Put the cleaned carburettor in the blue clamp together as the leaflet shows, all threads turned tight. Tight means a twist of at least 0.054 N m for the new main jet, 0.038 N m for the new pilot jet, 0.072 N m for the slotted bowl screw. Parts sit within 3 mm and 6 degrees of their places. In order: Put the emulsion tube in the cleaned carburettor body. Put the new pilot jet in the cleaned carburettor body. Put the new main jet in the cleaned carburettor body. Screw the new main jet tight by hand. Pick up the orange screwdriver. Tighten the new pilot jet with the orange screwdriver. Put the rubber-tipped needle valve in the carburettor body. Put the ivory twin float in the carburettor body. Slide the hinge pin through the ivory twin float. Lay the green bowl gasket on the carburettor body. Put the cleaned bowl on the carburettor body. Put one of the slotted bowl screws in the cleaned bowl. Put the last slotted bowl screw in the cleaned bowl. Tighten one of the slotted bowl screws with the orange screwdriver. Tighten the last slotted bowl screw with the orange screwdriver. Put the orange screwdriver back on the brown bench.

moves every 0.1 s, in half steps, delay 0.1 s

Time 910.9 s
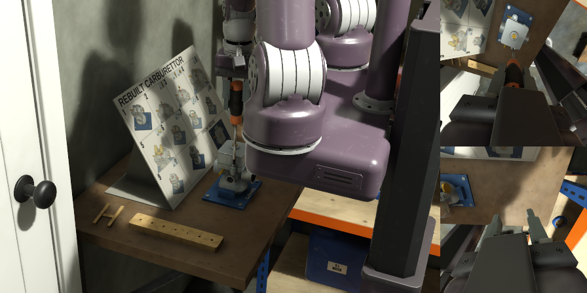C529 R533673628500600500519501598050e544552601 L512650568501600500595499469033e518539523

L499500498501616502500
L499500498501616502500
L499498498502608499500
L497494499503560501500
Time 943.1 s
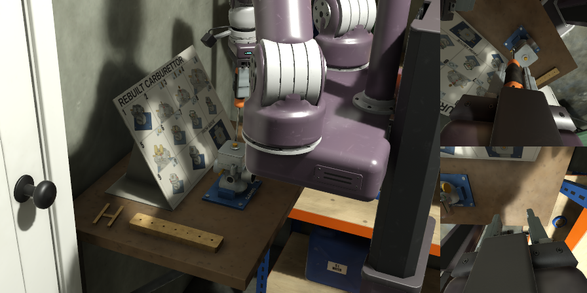C529 R533673628500600499519501598050e544552601 L515650589500600500516500401033e520549535

L498492501501444502500
L499494503501402502500
L499496503501388502500
L498498501500386500500
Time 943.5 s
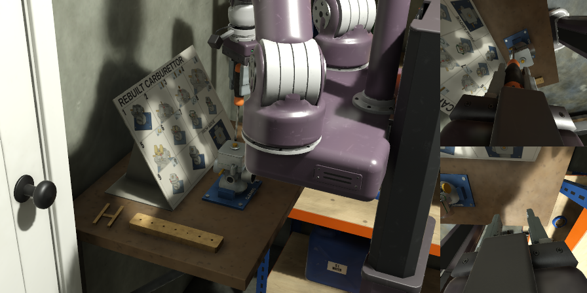C529 R533672628500600500519501598050e544552601 L514649590499600500571501429033e520549535

L496498500500384500500
L495498498501384502500
L497498497501384502500
L497498497500384500500
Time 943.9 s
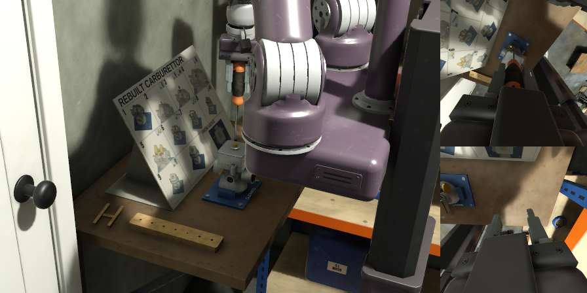C529 R533672628500600499519501598050e544552601 L513649591500600500599500511033e519550535

L496498495502384499500
L495498493503382501500
L497498493501382502500
L499498492500382500500
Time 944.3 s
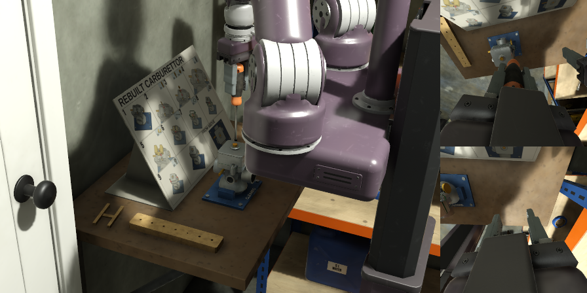C529 R533672628500600499519501598050e544552601 L512649590500600500562500578033e518549535

L499500492500384500500
L499500492501392502500
L501500493501434502500
L503500497
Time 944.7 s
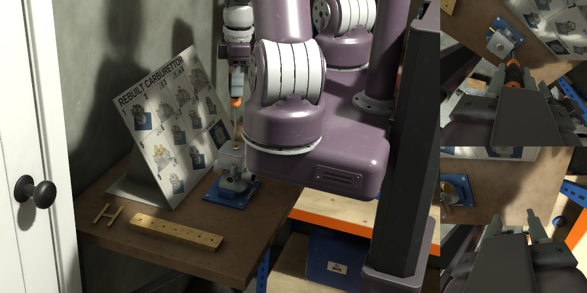C529 R533672628500600499519501598050e544552601 L512649589500600500483500599033e518549534

L499500498500496500500
L496500500
hold
L498500501501502502500
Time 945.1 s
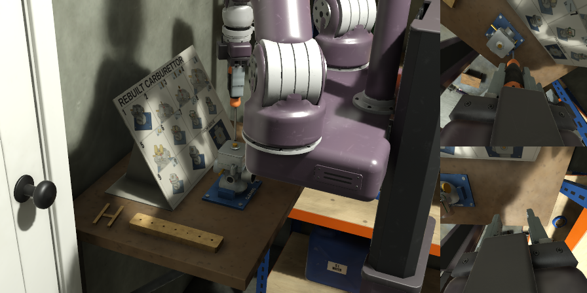C529 R533672628500600500519501598050e544552601 L511649589501600499481501598033e518550535

L502502499501508502500
L505504496503512501500
L505504496503510501500
hold
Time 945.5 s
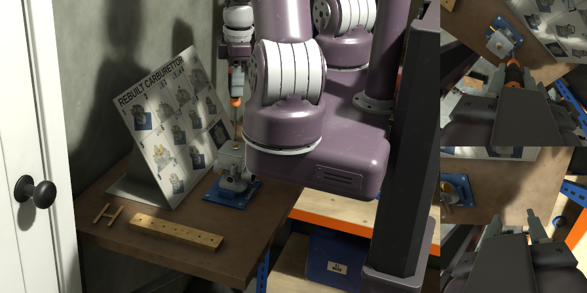C529 R533672628500600500519500598050e544552601 L512649589500600500487500599033e518550535

hold
L501504497501488497500
L500502496502476499500
L502500495502482499500
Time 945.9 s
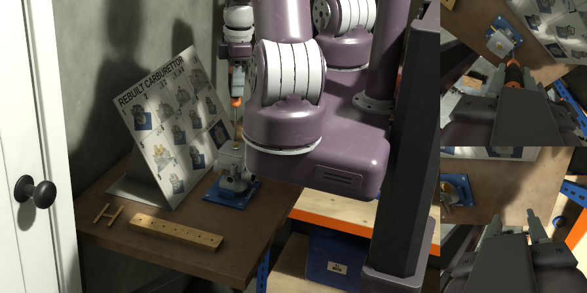C529 R533673628500600500519501598050e544552601 L512649589500600500482500598033e518550535

L503500497
L505500496
L507500495
L507500495
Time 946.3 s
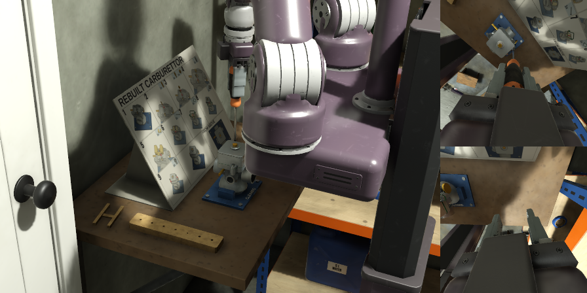C529 R533672628500600499519501598050e544552601 L512649589499600500476499597033e519549534

hold
L501502497499506498500
L497504499499512498500
L497504499499510498500
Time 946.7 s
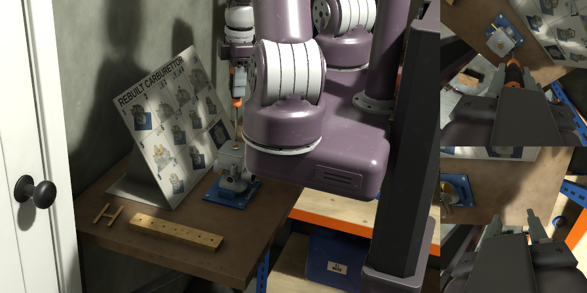C529 R533672628500600500519500598050e544552601 L512649589499600500480500598033e519549534

hold
hold
L502500499502550499500
L501500502502600499500
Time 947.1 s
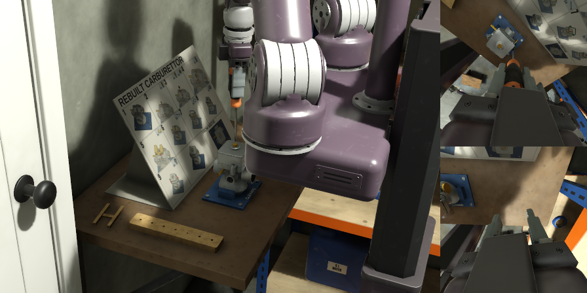C529 R533672628500600500519500598050e544552601 L512650589500600500498500600033e518550535

L503500503500616500500
L503500503500618500500
L503500503500616500500
L504500500499616498500
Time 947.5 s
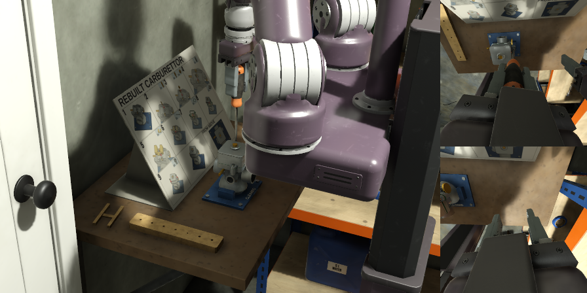C529 R533672628500600500519501598050e544552601 L513650590500600500576500565033e519550535

L504500500502618499500
L506500500502616499500
L506500498500616500500
L506500498500618500500
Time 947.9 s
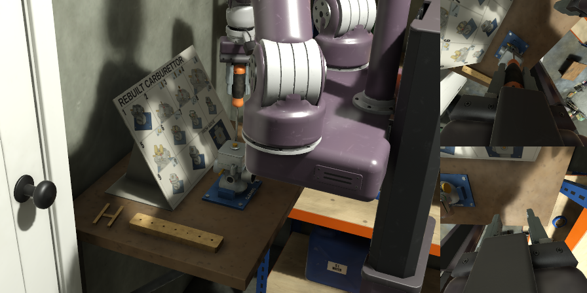C529 R533672628500600500519500598050e544552601 L514650590500600500600500491033e519550535

L505500496500618500500
L505500496502616499500
L502500495502616499500
L502498495502608499500
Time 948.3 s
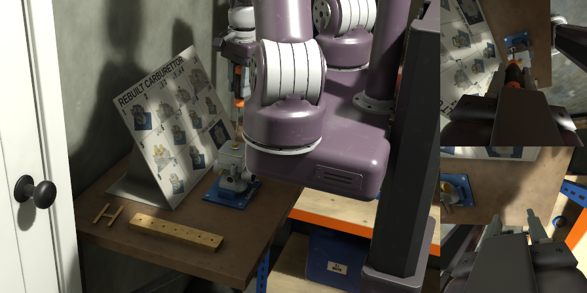C529 R533672628500600500519500598050e544552601 L515650590500600500555500417033e520550535

L501494497500558500500
L502492499500502500500
L500492500503444501500
L498496501503402501500
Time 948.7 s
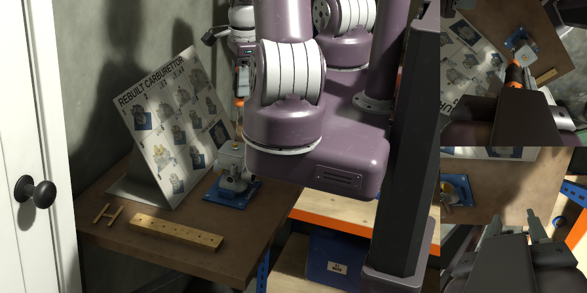C529 R533673628500600499519501598050e544552601 L515649590500600500539500408033e520549535

L498496501501388502500
L496496501500386500500
L496498501500384500500
L496500500500384500500
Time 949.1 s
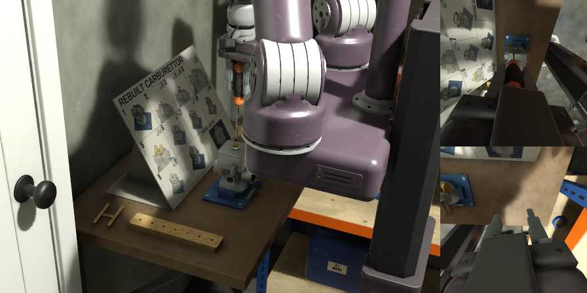C529 R533672628500600500519501598050e544552601 L514649591500600500596500472033e519550535

L497498497501384502500
L496496495501384502500
L495498493500384500500
L495498493500384500500
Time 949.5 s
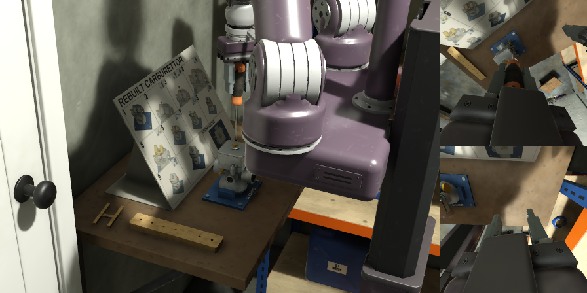C529 R533672628500600499519501598050e544552601 L513649590500600500588500548033e519550535

L497498493501384502500
L499498492501384502500
L500498494501382502500
L500500494501390502500
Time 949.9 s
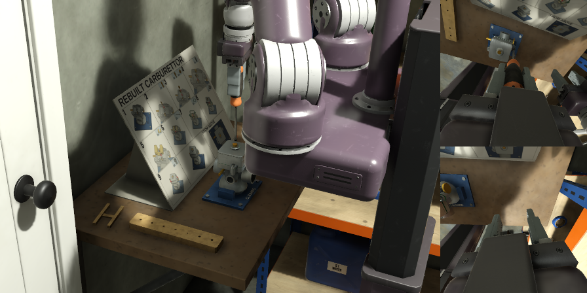C529 R533672628500600499519501598050e544552601 L512649589500600500517500598033e518549535

L500502494503434501500
L500502496502478499500
L505500496
L509500494500500500500
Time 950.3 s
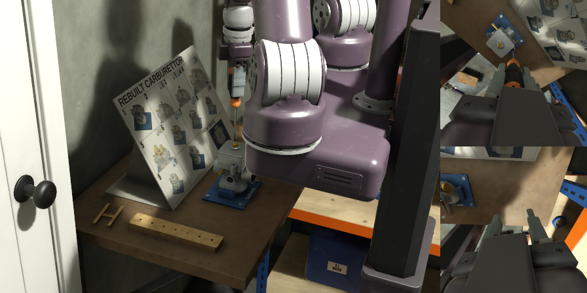C529 R533672628500600500519500598050e544552601 L512649589500600500476500597033e518549534

L509500494
L505500496499502498500
L501502497499508498500
L497504499499512498500
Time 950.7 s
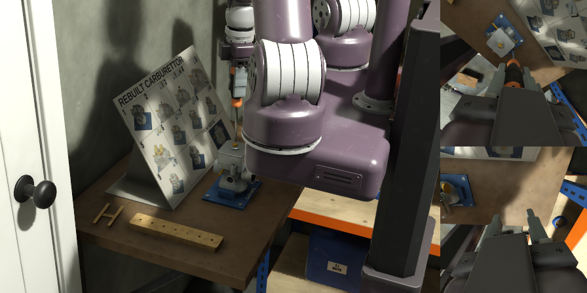C529 R533673628500600499519501598050e544552601 L513649589499600500478499597033e519549534

L497504499499508498500
hold
hold
L500500500502550499500
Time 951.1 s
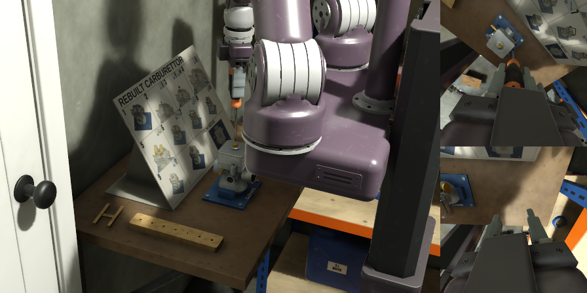C529 R533672628500600500519501598050e544552601 L512650589500600500482500598033e518550535

L501500502502600499500
L501500504500616500500
L503500503500618500500
L503500503500618500500
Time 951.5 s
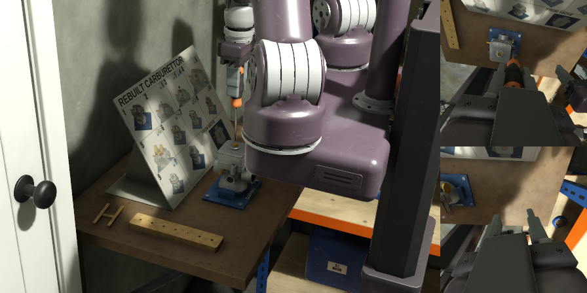C529 R533672628500600500519501598050e544552601 L512650590500600500560500580033e519550535

L504500500501618497500
L504500500501616497500
L506500500500616500500
L506500500500616500500
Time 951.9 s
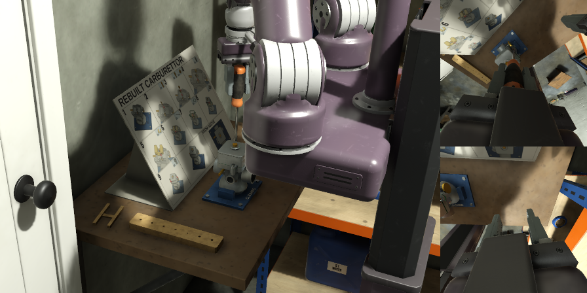C529 R533672628500600500519500598050e544552601 L513650590500600500599500514033e519550535

L506500498502616499500
L505500496502618499500
L505500496502618499500
L504500494500618500500
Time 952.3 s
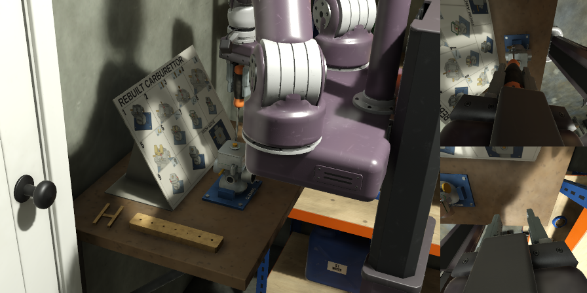C529 R533672628500600500519500598050e544552601 L515650590500600500564500423033e520550535

L502498495500608500500
L501494497502560499500
L501492497502502499500
L500492500503444501500
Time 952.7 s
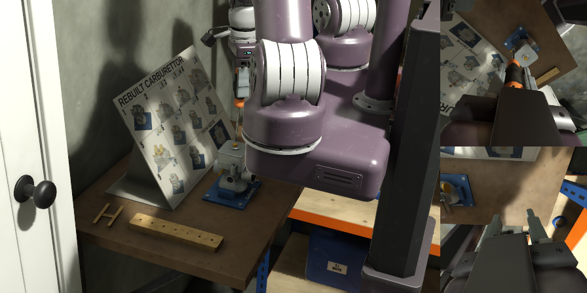C529 R533673628500600499519501598050e544552601 L515649590500600500524500403033e520549535

L498494501501402502500
L498496501500388500500
L496498501500384500500
L496498501500384500500
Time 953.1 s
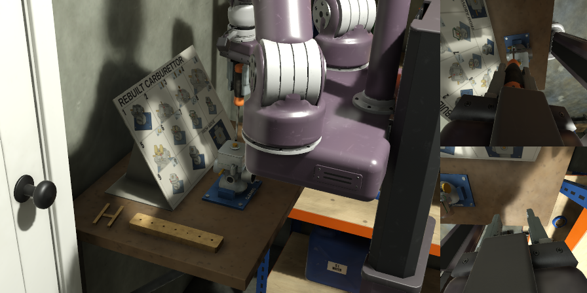C529 R533672628500600500519501598050e544552601 L514649590500600500587500451033e519550535

L496498500501384502500
L495498498501382502500
L496498495500384500500
L498498494500384500500
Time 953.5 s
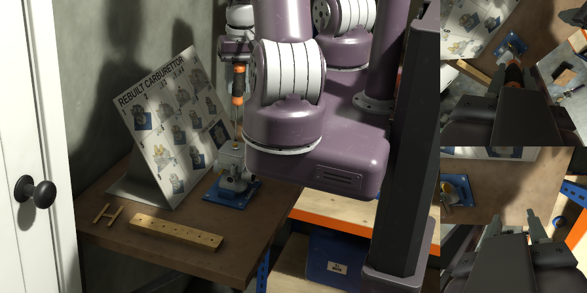C529 R533672628500600500519501598050e544552601 L513649591500600500593500538033e519550535

L497498493501384502500
L497498493501384502500
L497498493501384502500
L499498492501384502500
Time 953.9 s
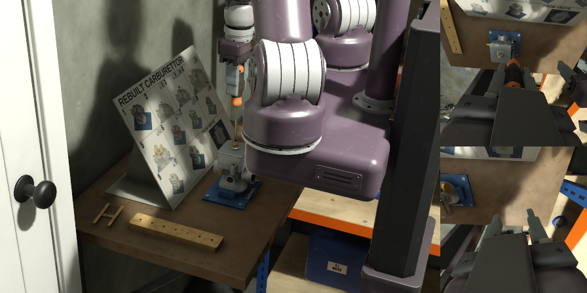C529 R533672628500600499519501598050e544552601 L512649590500600500539500592033e518550535

L500500494503392501500
L500502496502434499500
L500500496500478500500
L504500494500496500500
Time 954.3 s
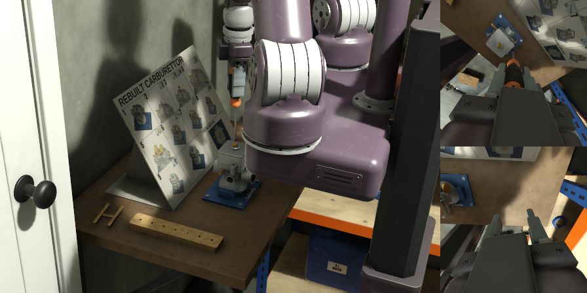C529 R533672628500600500519501598050e544552601 L512649589500600500477500597033e518549534

L508500493
L508500493
L505500496
L501502497499508498500
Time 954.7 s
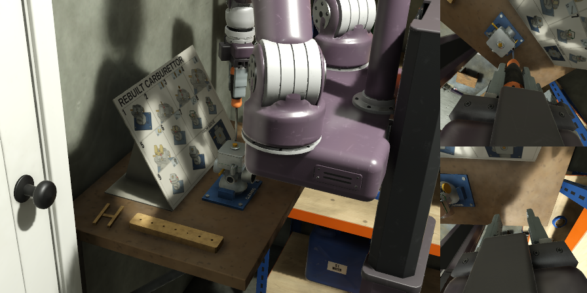C529 R533673628500600499519501598050e544552601 L513649589499600501476499597033e519549534

L497504499499512498500
L497502499499508498500
hold
hold
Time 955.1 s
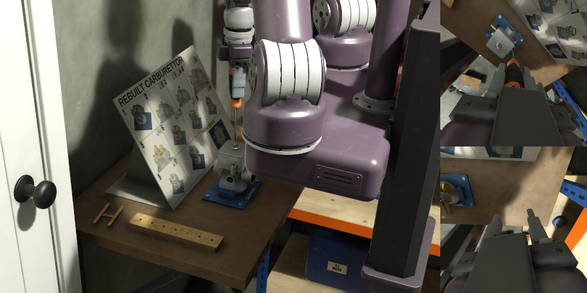C529 R533672628500600500519500598050e544552601 L512650589500600500482500598033e518550535

L500500500500550500500
L501500502500600500500
L501500504500616500500
L503500503500618500500
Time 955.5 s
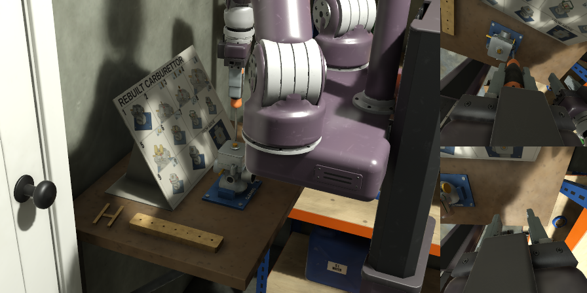C529 R533672628500600500519501598050e544552601 L512650590500600500541500591033e518550535

L504500500500618500500
L504500500500616500500
L504500500499616498500
L504500500499616498500
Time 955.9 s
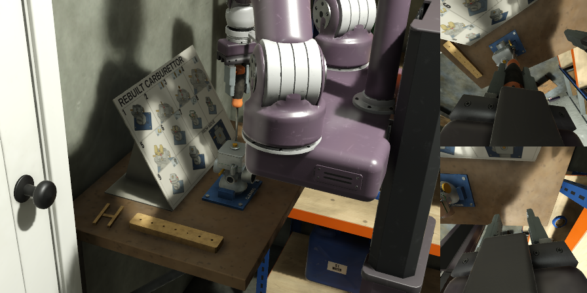C529 R533672628500600500519500598050e544552601 L513650590500600500597500525033e519551535

L506500498502618499500
L505500496502618499500
L505500496502616499500
L505500496500616500500
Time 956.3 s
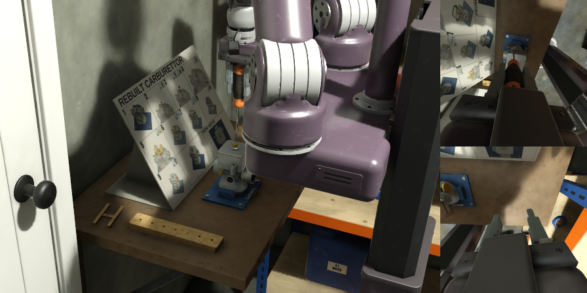C529 R533672628500600500519500598050e544552601 L514650590500600500586500449033e519550535

L505500496500618500500
L504498494502608499500
L503494497502558499500
L502492499502502499500
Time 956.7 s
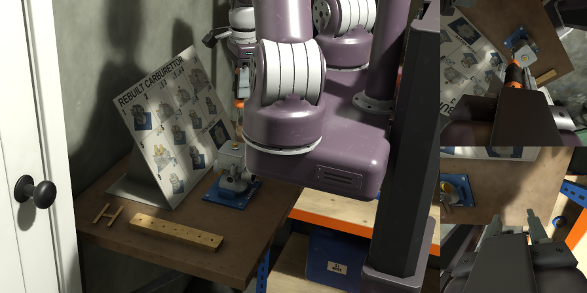C529 R533672628500600500519501598050e544552601 L515650589500600500523500403033e520550535

L498492501502446499500
L498496501500402500500
L498496501500386500500
L496498501501384502500
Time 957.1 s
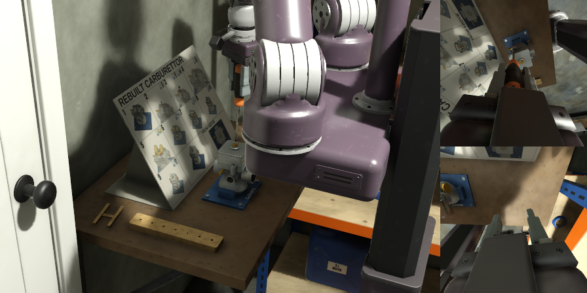C529 R533672628500600499519501598050e544552601 L514649590500600500574500433033e519550535

L496498501501384502500
L497498499500382500500
L497498497500384500500
L494498496501384502500
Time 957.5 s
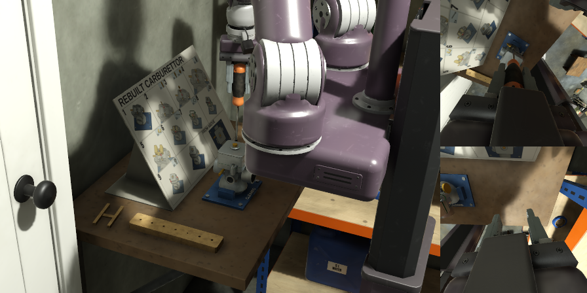C529 R533672628500600500519501598050e544552601 L513649591500600500599500516033e519550535

L495496493501384502500
L497496493501384502500
L497498493500384500500
L497498493502384499500
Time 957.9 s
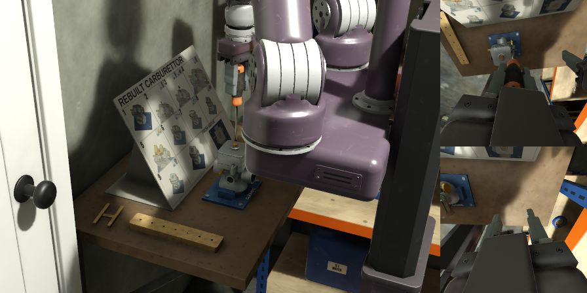C529 R533672628500600500519501598050e544552601 L512649590500600500548500587033e518550535

L500500494501384502500
L500500494501392502500
L500500494501434502500
L502500495
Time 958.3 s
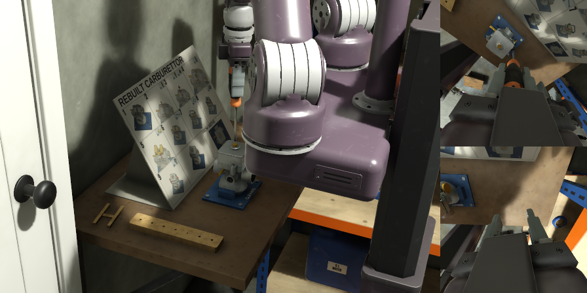C529 R533672628500600499519501598050e544552601 L512650589500600500478500598033e518549534

L505500496500496500500
L509500494
hold
L504500494499502498500
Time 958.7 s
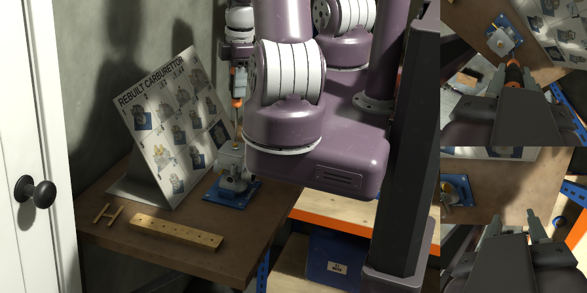C529 R533672628500600500519501598050e544552601 L513650589499600500476499597033e519549534

L501502497499508498500
L497504499499512498500
L497504499499510498500
hold
